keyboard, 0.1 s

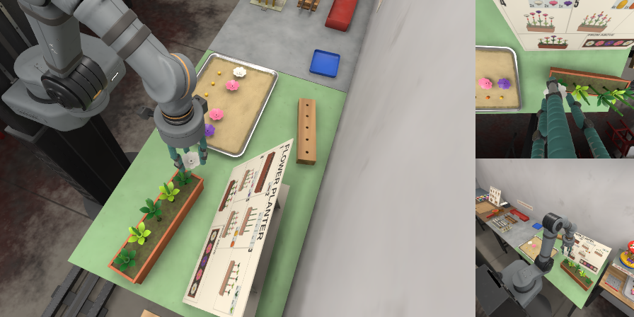R -104 676 366, 1 100 1, 39 0 -92, 49. Base. Camera 871, 3 88 48, 100 -3 0

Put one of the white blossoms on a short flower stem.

> a1 s5 x7
